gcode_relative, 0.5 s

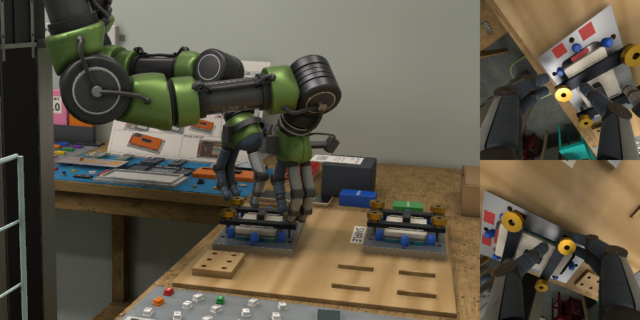R 426 51 67, 0 0 -100, 60 -80 0, 36, tips 0 -26 146, 12 27 147, -12 27 147. L 316 132 67, 0 0 -100, 83 -56 0, 47, tips 0 40 148, 12 -24 146, -12 -25 146. Base. Camera 671 -1222 411, -25 95 -20, 97 26 3

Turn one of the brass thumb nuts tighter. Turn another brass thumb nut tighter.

T1 G91 G1 X-0.5 Y0.8 Z0.2 A0.0 B0.0 C0.0 S21.7
T1 M100 (index) 0.0 -2.2 0.3
T1 M100 (middle) 0.0 -3.2 -0.8
T2 G91 G1 X-0.5 Y0.7 Z0.1 A0.0 B0.0 C0.0 S33.3
T2 M100 (thumb) 0.0 -20.1 -1.8
M100 (base) -0.1 0.0 0.1
